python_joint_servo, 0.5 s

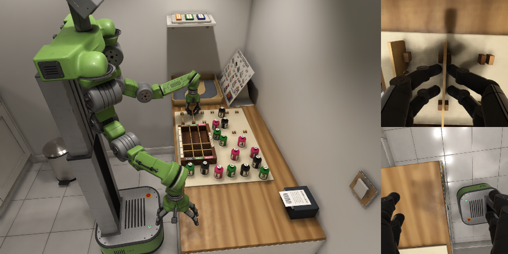R joints 55 -22 83 50 123 144 -102, 311 -525 133, 0 0 -100, -98 17 0, 126, tips 18 -74 147, 18 74 147, -18 74 147, -18 -74 147. L joints 10 -5 52 57 132 131 -61, 514 270 47, 0 0 -100, 100 -7 0, 6, tips 18 11 146, 18 -12 147, -18 -14 146, -18 12 147. Torso joints 790. Base. Camera 277 -1020 992, 13 76 -63, 99 -17 0
right.servo_j([0.961, -0.387, 1.449, 0.873, 2.151, 2.513, -1.780])
right.gripper.move(0.126)
right.move_thumb(0.018, -0.074, 0.147)
right.move_index(0.018, 0.074, 0.147)
right.move_middle(-0.018, 0.074, 0.147)
right.move_ring(-0.018, -0.074, 0.147)
left.servo_j([0.167, -0.079, 0.900, 0.992, 2.309, 2.290, -1.071])
left.gripper.move(0.006)
left.move_thumb(0.018, 0.011, 0.146)
left.move_index(0.018, -0.012, 0.147)
left.move_middle(-0.018, -0.014, 0.146)
left.move_ring(-0.018, 0.012, 0.147)
torso.move(0.790)
base.move(0.000, 0.000, 0.000)

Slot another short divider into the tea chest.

left.servo_j([0.166, -0.093, 0.943, 0.994, 2.279, 2.336, -1.096])
left.gripper.move(0.001)
left.move_thumb(0.018, 0.007, 0.147)
left.move_index(0.018, -0.007, 0.147)
left.move_middle(-0.018, -0.008, 0.147)
left.move_ring(-0.018, 0.004, 0.147)
